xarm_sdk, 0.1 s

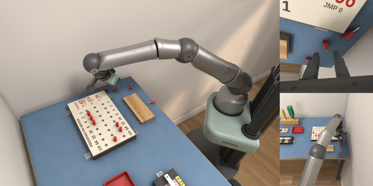R 616 210 866, -12 -49 -87, 97 -25 0, 26. Base. Camera 299 847 1499, 20 -69 -70, -95 -31 3
arm.set_servo_cartesian([616.0, 209.7, 865.7, 180.0, 30.1, 75.5])
arm.set_gripper_position(204)
base.move(0.0, 0.0, 0.0)

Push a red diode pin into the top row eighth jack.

arm.set_servo_cartesian([616.3, 209.6, 863.5, 180.0, 30.1, 75.5])
base.move(-0.1, 0.1, 0.0)
